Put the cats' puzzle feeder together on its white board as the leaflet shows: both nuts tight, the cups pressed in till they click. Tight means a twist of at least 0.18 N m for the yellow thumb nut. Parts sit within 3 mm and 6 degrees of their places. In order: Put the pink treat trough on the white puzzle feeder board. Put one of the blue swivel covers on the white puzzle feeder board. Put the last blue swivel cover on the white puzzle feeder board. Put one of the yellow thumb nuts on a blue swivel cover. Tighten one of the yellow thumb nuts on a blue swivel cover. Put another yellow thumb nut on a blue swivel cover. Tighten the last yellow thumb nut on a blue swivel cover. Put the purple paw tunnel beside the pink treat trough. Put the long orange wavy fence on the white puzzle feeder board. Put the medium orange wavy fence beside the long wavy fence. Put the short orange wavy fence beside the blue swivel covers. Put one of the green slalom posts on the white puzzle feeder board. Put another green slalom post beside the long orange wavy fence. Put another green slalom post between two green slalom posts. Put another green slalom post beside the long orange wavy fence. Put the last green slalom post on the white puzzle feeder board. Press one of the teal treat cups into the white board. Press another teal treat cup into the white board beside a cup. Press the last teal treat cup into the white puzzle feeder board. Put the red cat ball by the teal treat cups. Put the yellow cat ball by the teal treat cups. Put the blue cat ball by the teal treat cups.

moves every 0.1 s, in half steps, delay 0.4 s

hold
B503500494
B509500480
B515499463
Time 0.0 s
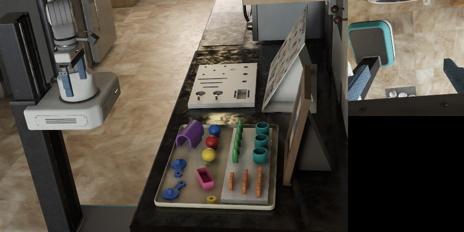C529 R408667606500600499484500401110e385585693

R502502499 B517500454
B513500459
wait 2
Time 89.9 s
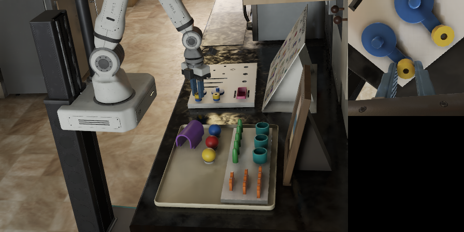C529 R497728693500600500559500419024e451590698

R500502500500616500500
R500502500500616500500
R500502500500616500500
R500502500500616500500
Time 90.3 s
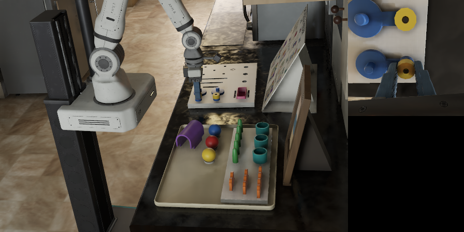C529 R497729693501600500482500402024e451589698

R500502500500616500500
R500502500500616500500
R500502500500616500500
R500502500500616500500
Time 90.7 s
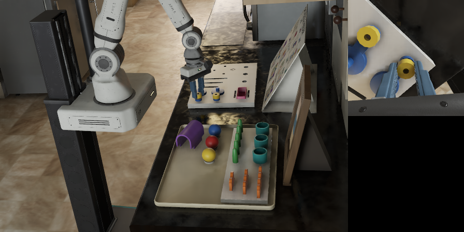C529 R497729693501600500417500444024e451590698

R500502500500616500500
R500502500500616500500
R500502500500616500500
R500502500500616500500
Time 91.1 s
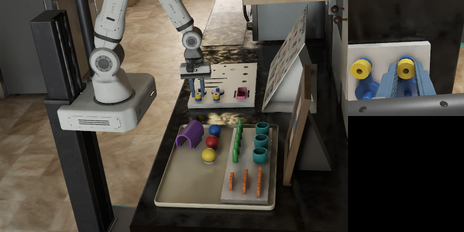C529 R498729693500600500405501531024e451590698

R500502500500610500500
R500502500500572500500
R500502500500530500500
hold
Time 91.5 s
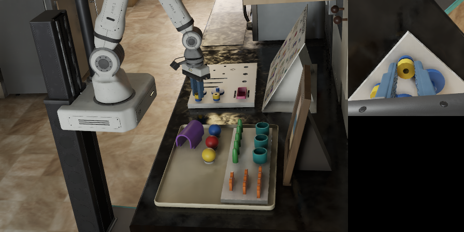C529 R498729693500600500447500585024e451590698

hold
R500502500500496500515
R500502500500482500510
R500502500500446500500
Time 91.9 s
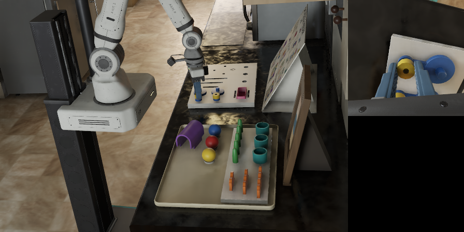C529 R498729693500600500486500599024e451590698

R500500500500408500500
R500500500500388500500
R500500500500384500500
R500500500500384500500
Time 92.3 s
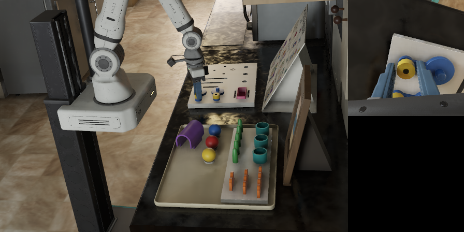C529 R498729693500600500478500598034e451590698

R500500500500384500500
R500498500500384500500
R500500500500384500500
R500500500500384500500
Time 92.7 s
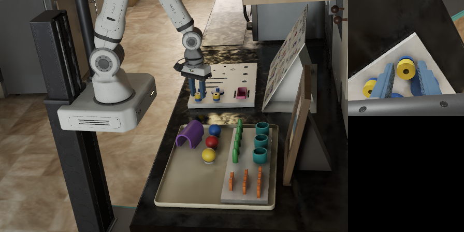C529 R498729693501600500411501546034e451590698

R500500500500382500500
R500500500500382500500
R500500500500384500500
R500500500500384500500
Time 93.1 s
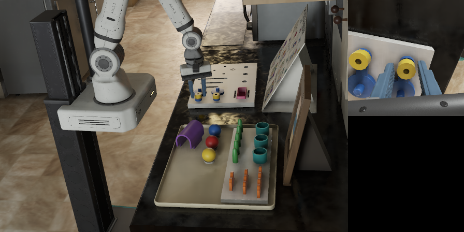C529 R498729693501600500405501468034e451590698

R500498500500384500500
R500498500500384500500
R500500500500384500500
R500500500498382501500
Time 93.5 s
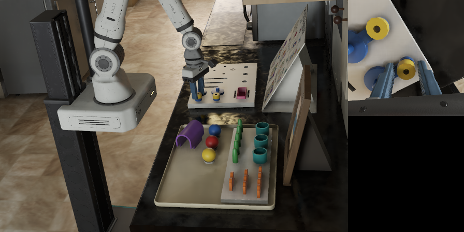C529 R498729693501600500450501413034e451590698

R500500500498382501500
R500500500500384500500
R499500498502384499500
R499500498500384500500
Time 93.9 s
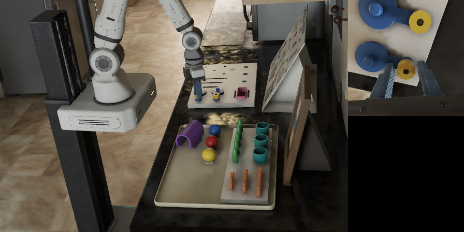C529 R498729693501600501528500404034e451590698

R500500500499384498500
R501500502499384498500
R500500500500384500500
R500500500500382500500
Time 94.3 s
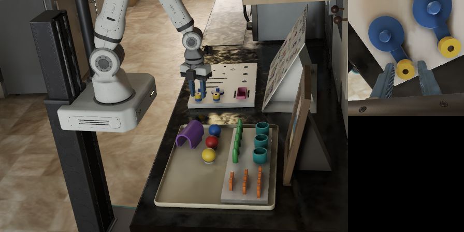C529 R498729693500600501589500455034e451590698

R500500500500384500500
R500500500500384500500
R500498500500390500500
R500500500500428500500
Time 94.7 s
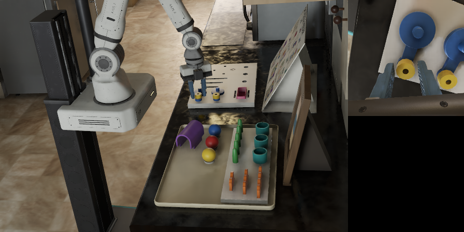C529 R498729693500600500590500544034e451590698

hold
R498500501500496500500
hold
hold
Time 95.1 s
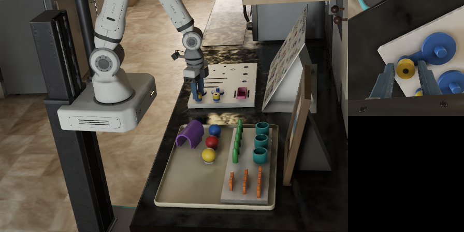C529 R498729693500600500543500590034e452590698

R499500498500504500466
R500500497500514500500
R500500500500552500500
R500500500500590500500
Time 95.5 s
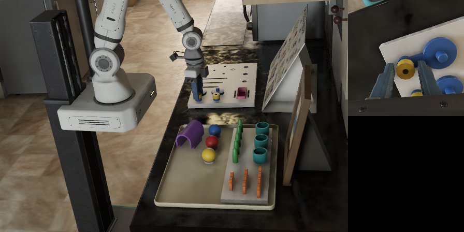C529 R498729694500600500538500592034e451590698

R500500500500612500500
R500500500500616500500
R500500500500618500500
R500500500500618500500
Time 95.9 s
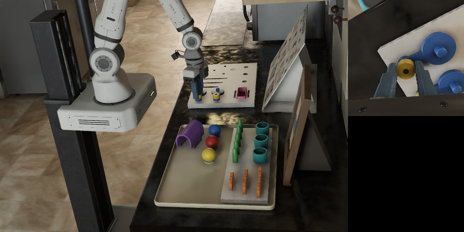C529 R498729693500600500566500575026e451590698

R500500500500618500500
R500500500500616500500
R500500500500616500500
R500500500500616500500
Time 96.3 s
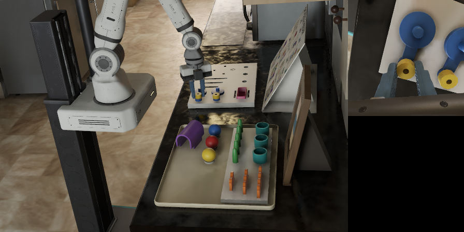C529 R498729693500600500599500513026e451590698

R500500500500618500500
R500500500500618500500
R500500500500618500500
R500500500500616500500
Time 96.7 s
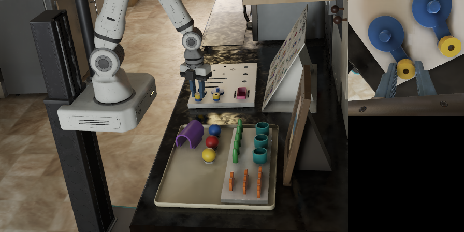C529 R497729693501600500578500437026e451590698

R502500499500616500500
R502500499500618500500
R502500499500618500500
R502500499500618500500
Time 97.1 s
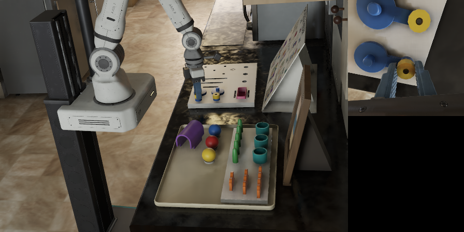C529 R497729693500600500497500400026e451590698

R502500499500616500500
R502500499500616500500
R502500499500618500500
R502500499500618500500
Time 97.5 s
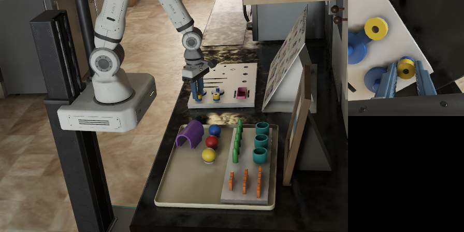C529 R497729693500600500432500427026e452590698

R502500499500618500500
R500500500500616500500
R500500500500616500500
R500500500500616500500
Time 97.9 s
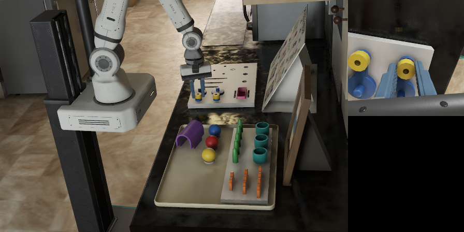C529 R498729694500600500400500500025e452590698

R500500500500618500500
R500500500500610500500
R500500500500572500500
R500500500500530500500
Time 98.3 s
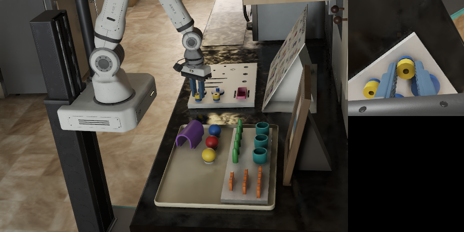C529 R498729693501600500431500573025e452590698

hold
hold
R500500500500494500515
R500500500500482500509
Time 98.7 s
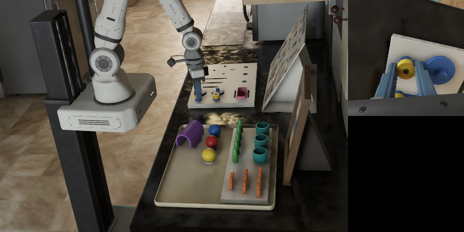C529 R498729693501600500487500599025e452590698

R500500500500446500500
R500498500500408500500
R500498500500388500500
R500500500500384500500
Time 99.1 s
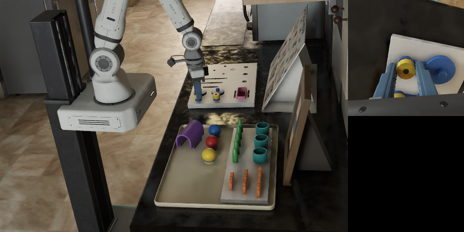C529 R498729693501600500482500598037e452590698

R500500500500384500500
R500500500500384500500
R500500500500384500500
R500500500500382500500
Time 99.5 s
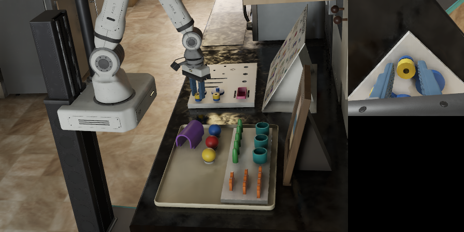C529 R498729693501600500423500564034e452590698

R500500500500382500500
R500500500500384500500
R499500498500384500500
R500500500500384500500
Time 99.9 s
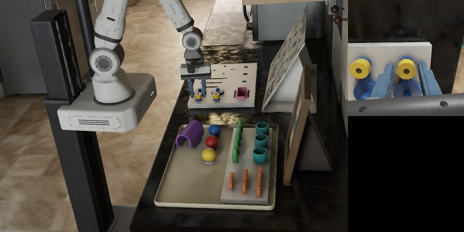C529 R498729693501600500400501498034e452590698

R500498500500384500500
R498498501500384500500
R500500500500384500500
R500500500500382500500
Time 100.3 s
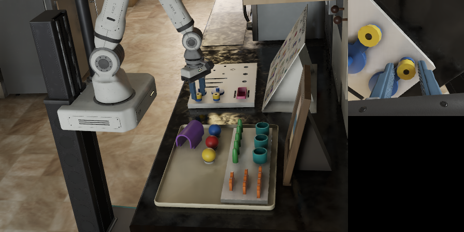C529 R498729693501600500433501425034e452590698

R500500500500382500500
R500500500500384500500
R500500500500384500500
R500500500499384498500
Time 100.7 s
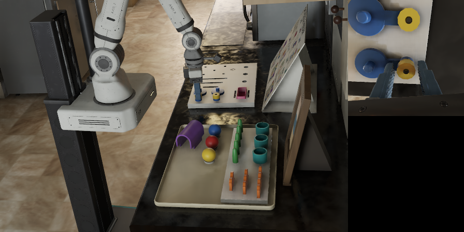C529 R498729693501600500519500402034e452590698

R500500500499384498500
R499500498500384500500
R500500500500384500500
R500500500500384500500
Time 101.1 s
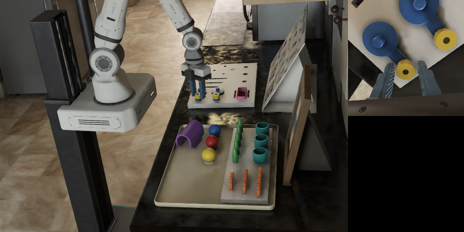C529 R498729693500600500584500446034e452590698

R498498501500382500500
R500498500500382500500
R500500500500384500500
R500500500500392500500
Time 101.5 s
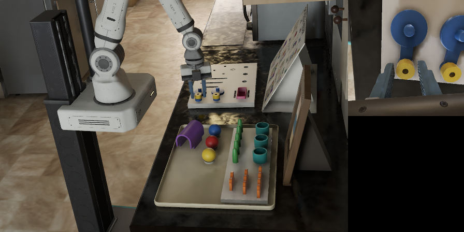C529 R498729693501600500599499514034e452590698

R500500500500428500500
hold
hold
hold
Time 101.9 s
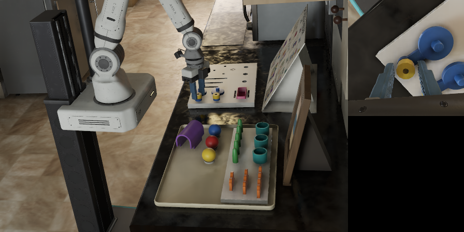C529 R498729693500600500558500582034e452590698

R500500500500504500466
R500500500500514500500
R500500500500552500500
R500500500500590500500
R500500500500612500500
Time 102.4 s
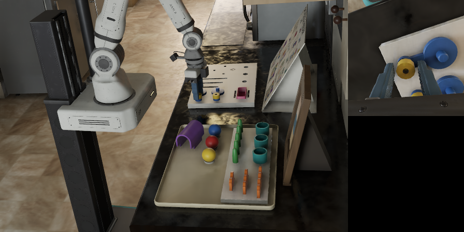C529 R498729693500600500539500592034e452590698

R500500500500616500500
R500500500500618500500
R500500500500618500500
R501500502500618500500
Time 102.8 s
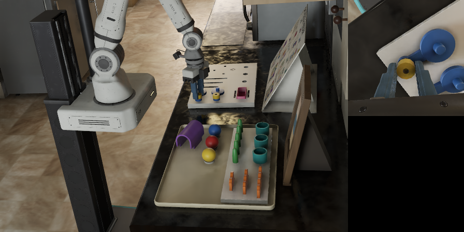C529 R498729693500600500573500568026e452590698

R501500502500616500500
R501500502500616500500
R501500502500616500500
R501500502500618500500
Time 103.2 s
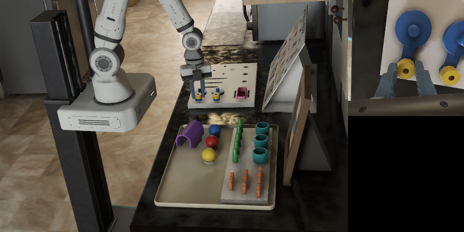C529 R497729693500600500600500492026e452590698

R501500502500618500500
R503500500500618500500
R503500500500616500500
R503500500500616500500
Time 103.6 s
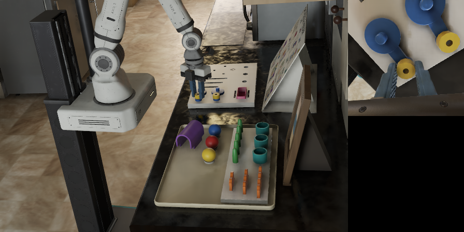C529 R497729693501600500571500429026e452590698

R503500500500616500500
R502500499500618500500
R502500499500618500500
R502500499500618500500
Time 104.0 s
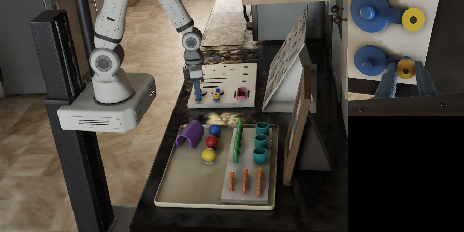C529 R497729693501600500486500401026e452590698

R502500499500616500500
R502500499500616500500
R502500499500618500500
R502500499500618500500
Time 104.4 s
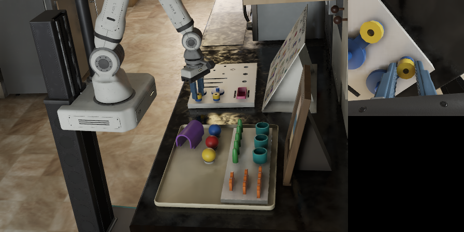C529 R497729694501600500424500434026e452590698

R500500497500616500500
R500500497500616500500
R499500498500618500500
R499500498500618500500
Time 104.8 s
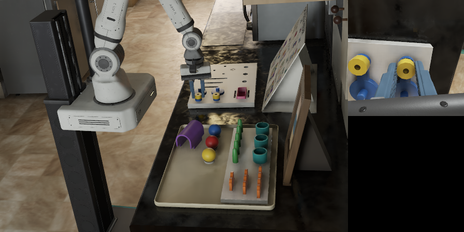C529 R498730694501600500402501521026e452590698

R499500498500610500500
R499500498500572500500
hold
hold
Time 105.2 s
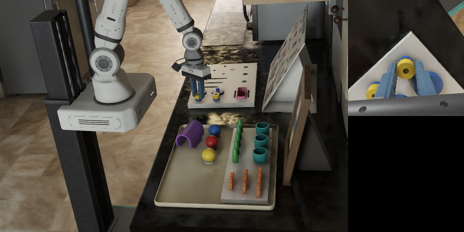C529 R498730694500600500439500580026e452590698

hold
R500500500500494500514
R500500500500482500508
R500500500500446500500
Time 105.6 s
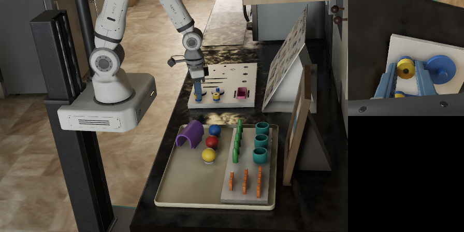C529 R498730693500600500487500599026e452590698

R500498500500408500500
R500498500500388500500
R500500500500384500500
R500500500500384500500
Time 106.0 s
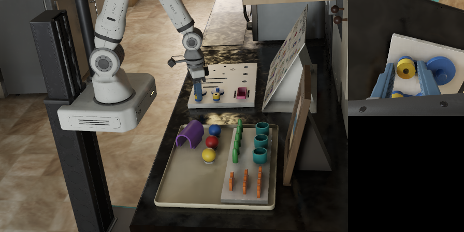C529 R498730693500600500479500598037e452590698

R498500501500382500500
R497500500500382500500
R499500498500384500500
R502500499500384500500
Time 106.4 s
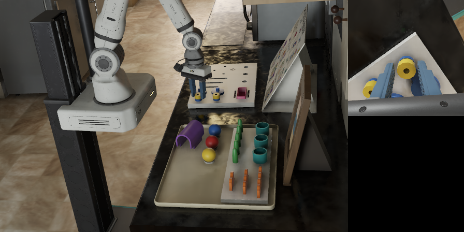C529 R498730693501600500417501556034e452590698

R500500500500384500500
R500500500500384500500
R500498500500384500500
R500498500500382500500
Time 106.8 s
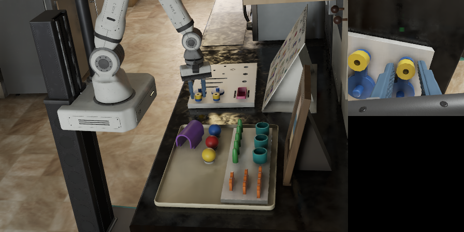C529 R498730693501600500403501478034e452590698

R500500500500382500500
R500500500500384500500
R500500500500384500500
R500500500500384500500
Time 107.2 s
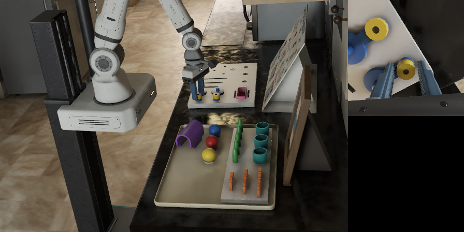C529 R498729693501600500459501409034e452590698

R500500500500384500500
R500500500499384498500
R500500500499382498500
R498500501500382500500
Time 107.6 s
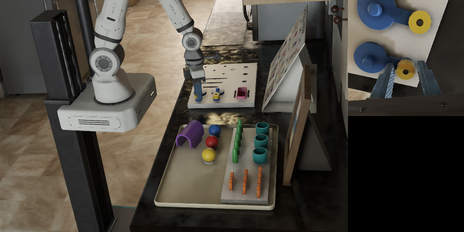C529 R498729693501600501528500404034e452590698

R500500500498384501500
R500500500500384500500
R500498500500384500500
R500498500500384500500
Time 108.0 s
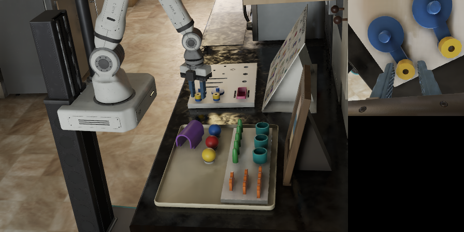C529 R498730693501600500589499455034e452590698

R500500500499384498500
R500500500502384499500
R499500498500390500500
R500500500500428500500
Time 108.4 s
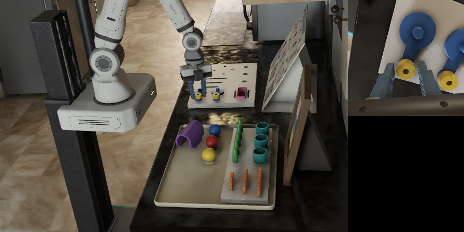C529 R498729693500600500594500534034e452590698

R498500501500470500500
hold
hold
hold
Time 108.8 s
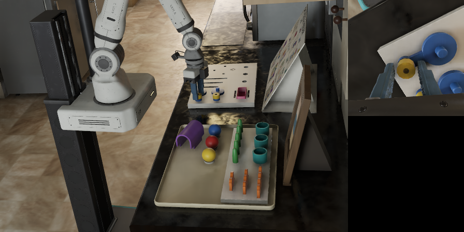C529 R498730693500600500543500590034e452590698

R500500500500504500466
R500500500500514500500
R500500500500552500500
R500500500500590500500
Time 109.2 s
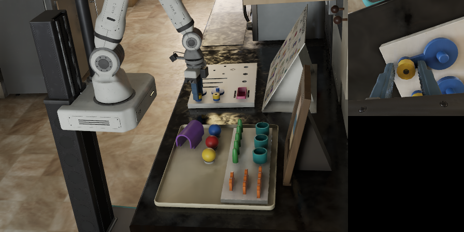C529 R497729693500600500538500592034e452590698

R500500500500612500500
R500500500500618500500
R500500500500618500500
R500500500500618500500
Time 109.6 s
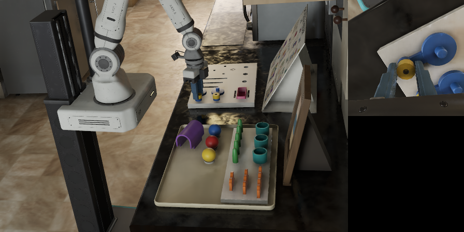C529 R497730693500600500566500575025e452590698

R500500500500616500500
R500500500500616500500
R500500500500618500500
R500500500500618500500
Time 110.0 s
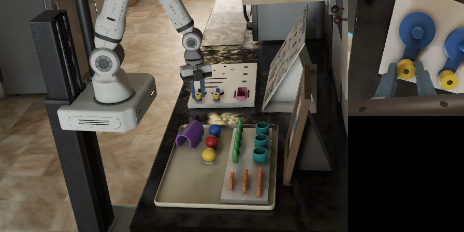C529 R498730693501600500600499502025e452590698

R500500500500618500500
R500500500500616500500
R500500500500616500500
R500500500500618500500
